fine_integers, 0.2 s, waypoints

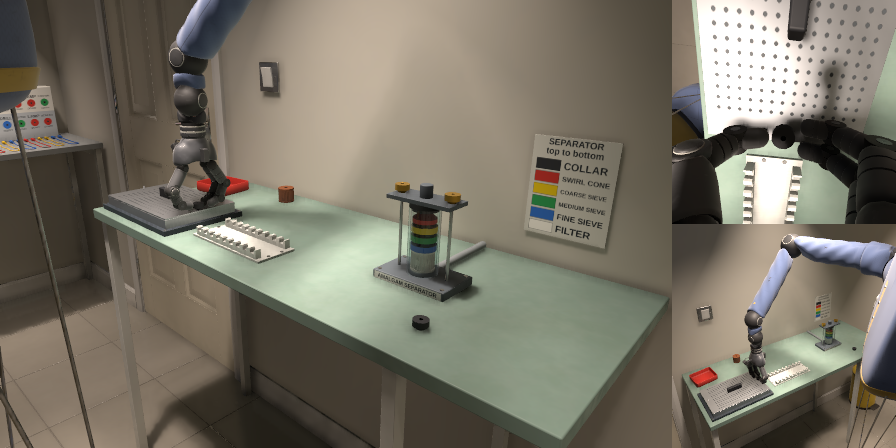R 703 -146 895, -1 1 -100, 83 -56 -1, 34, tips 0 -29 158, 15 28 160, -15 28 160. Base. Camera -481 -652 1267, 94 12 -32, 13 -99 0
70341,-14584,89541,-27650,-14632,87,3410,0,-2893,15846,1517,2774,15967,-1517,2760,16018,0,0,0

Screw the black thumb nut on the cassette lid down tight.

70339,-14622,89521,-27649,-14608,82,2430,0,-2365,15846,1517,2279,15967,-1517,2240,16017,1,1,-1
